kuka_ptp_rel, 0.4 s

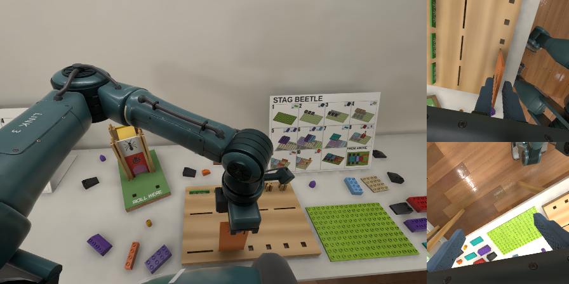R joints 38 111 -33 133 -73 83 -150, 271 -388 281, 1 1 -100, 0 100 1, 110. L joints 91 21 -97 123 87 -84 -149, 306 27 184, 0 0 -100, -95 -33 0, 16. Torso joints 409. Base. Camera 110 23 584, 72 20 -66, 27 -96 0

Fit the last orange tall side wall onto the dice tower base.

L: PTP_REL {A1 -0.09, A2 -0.08, A3 -0.10, A4 -0.07, A5 -0.15, A6 0.08, A7 0.02}
L: GRIP(0.0)
